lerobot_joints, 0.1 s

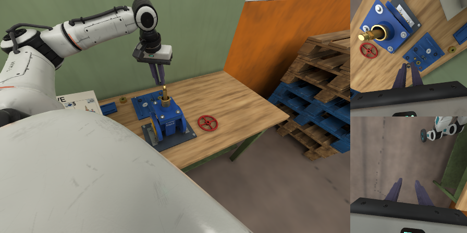R joints -8 125 0 72 125 -92 9, 382 -588 1128, 0 0 -100, 40 92 0, 45. L joints 105 75 -91 108 85 -94 60, 458 420 1024, 22 12 -97, -47 88 0, 16. Torso joints 365. Base. Head 40 49. Camera 130 50 1331, 50 43 -75, 64 -76 0
{"right_j1.pos": -8.3, "right_j2.pos": 124.8, "right_j3.pos": 0.5, "right_j4.pos": 71.7, "right_j5.pos": 125.4, "right_j6.pos": -92.4, "right_j7.pos": 8.9, "right_grip.pos": 35, "left_j1.pos": 104.5, "left_j2.pos": 75.1, "left_j3.pos": -91.1, "left_j4.pos": 107.8, "left_j5.pos": 85.0, "left_j6.pos": -94.1, "left_j7.pos": 60.0, "left_grip.pos": 13, "t1.pos": 364.6, "forward.pos": 0.0, "left.pos": 0.0, "turn_left.pos": 0.0, "pan.pos": 40.1, "tilt.pos": 48.7}

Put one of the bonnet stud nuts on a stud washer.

{"right_j1.pos": -8.3, "right_j2.pos": 124.8, "right_j3.pos": 0.5, "right_j4.pos": 71.7, "right_j5.pos": 125.4, "right_j6.pos": -92.4, "right_j7.pos": 8.9, "right_grip.pos": 35, "left_j1.pos": 108.3, "left_j2.pos": 69.5, "left_j3.pos": -89.5, "left_j4.pos": 110.9, "left_j5.pos": 88.6, "left_j6.pos": -101.2, "left_j7.pos": 76.7, "left_grip.pos": 8, "t1.pos": 364.1, "forward.pos": 0.0, "left.pos": 0.0, "turn_left.pos": 0.0, "pan.pos": 40.1, "tilt.pos": 48.7}
